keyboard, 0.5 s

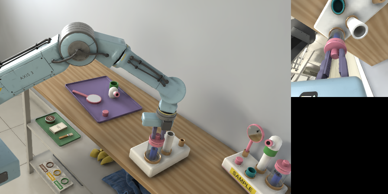R 166 653 786, 0 100 0, 99 0 12, 20. Base. Camera 818, 9 53 84, 99 -17 0

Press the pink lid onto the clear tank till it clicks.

> r24 z11
